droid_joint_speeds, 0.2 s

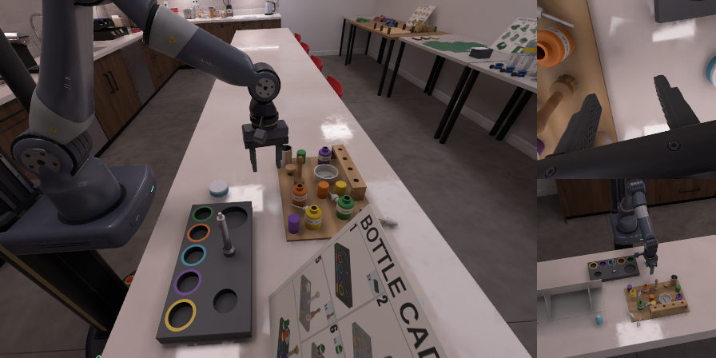R joints -6 39 82 0 59 88, 535 51 116, -1 0 -100, -99 -15 1, 56. Torso joints 565. Base. Camera 527 -490 508, 2 77 -63, 100 -6 -4

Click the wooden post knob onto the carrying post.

[-0.28, 0.42, -0.51, -0.03, 0.06, -0.40, 0.49, 0.000, 0.000, 0.000, 0.00]
